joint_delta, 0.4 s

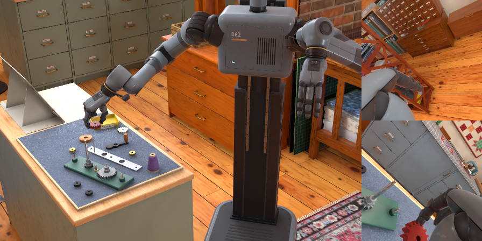R joints -37 43 21 122 12 -72 48, 331 -603 171, -15 -19 -97, 67 -74 4, 23, tips 16 21 124, 26 76 125, 6 45 64, -13 42 57. L joints 43 64 -19 128 59 -98 53, 563 217 440, 0 1 -100, -100 1 0, 96, tips 17 13 122, 29 -106 123, 6 -107 125, -18 -107 121. Torso joints 721. Base. Camera 1977 253 1094, -85 -26 -45, -27 96 -3

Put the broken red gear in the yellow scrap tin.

R422414539484446513566485t503516497i499485497m500500500r500501500 L502500500499501499500500 T499 B500500500
